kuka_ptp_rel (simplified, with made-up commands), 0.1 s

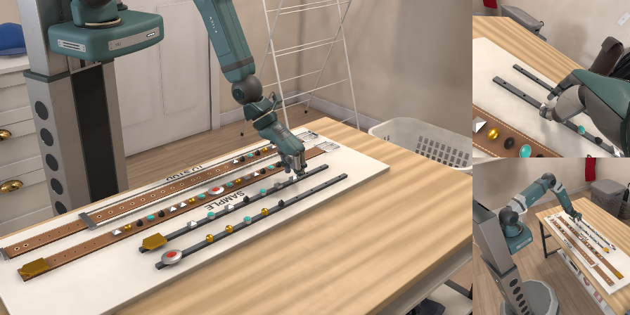R joints 2 66 89 -13 20, 699 1 770, 7 20 -98, 95 -31 1, 13, tips 15 27 125, 15 67 126, 7 44 74. Torso joints 682. Base. Camera 1165 -978 1382, -48 74 -47, 84 55 0

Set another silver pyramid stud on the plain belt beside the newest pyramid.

PTP_REL {A1 0.00, A2 0.42, A3 -0.25, A4 -0.19, A5 0.00}
GRIP(12.7)
